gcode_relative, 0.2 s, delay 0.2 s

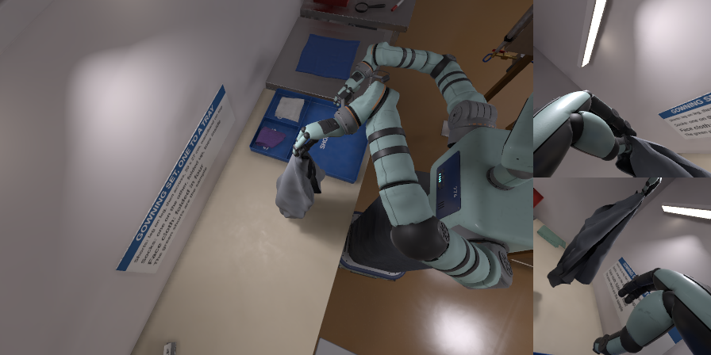R 421 -310 383, 29 40 -87, 50 71 50, 59, tips 13 3 105, 18 75 105, 3 75 105. L 519 81 652, 45 35 -82, -65 -50 -57, 0, tips 6 -32 104, 18 -39 104, 4 -46 106. Base. Camera 466 385 1213, 18 -35 -92, -96 -25 -10

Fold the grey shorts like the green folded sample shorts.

T1 G91 G1 X0.0 Y0.0 Z0.0 A0.0 B0.0 C0.0 S59.9
